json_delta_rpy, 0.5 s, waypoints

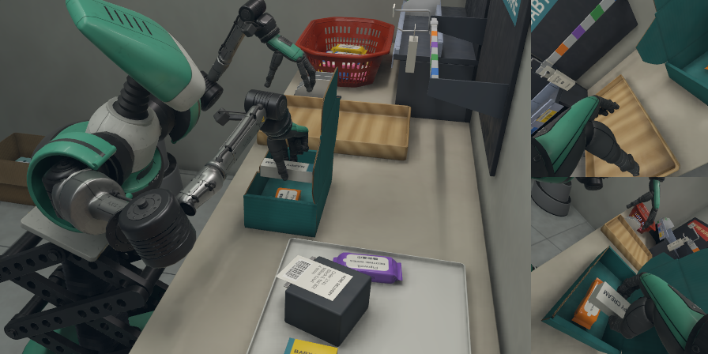R 479 31 910, 18 1 -98, 1 100 2, 31, tips 15 24 124, 23 70 125, 7 70 125, -10 42 56, -22 42 51. L 400 421 953, 0 0 -100, -100 0 0, 96, tips 15 12 123, 21 -106 124, 4 -106 125, -13 -107 122, -28 -104 102. Base. Camera 699 -1048 1521, -21 84 -50, 97 24 0

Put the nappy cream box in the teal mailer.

{"right": {"position": {"x": -6.8, "y": -1.0, "z": -45.7}, "rotation": {"roll": 0.0, "pitch": 0.0, "yaw": 0.5}, "grip": 0.17, "thumb": {"thumb_x": 1.0, "thumb_y": 12.3, "thumb_z": -2.7}, "index": {"index_x": -0.8, "index_y": -7.1, "index_z": -1.7}, "middle": {"middle_x": -0.2, "middle_y": -5.2, "middle_z": -1.5}, "ring": {"ring_x": -0.5, "ring_y": -0.5, "ring_z": 0.7}, "little": {"little_x": 0.3, "little_y": 0.0, "little_z": -0.1}}, "left": {"position": {"x": 0.1, "y": 0.2, "z": -0.1}}, "base": {"forward": 0.0, "left": -0.2, "turn_left": 0.0}}
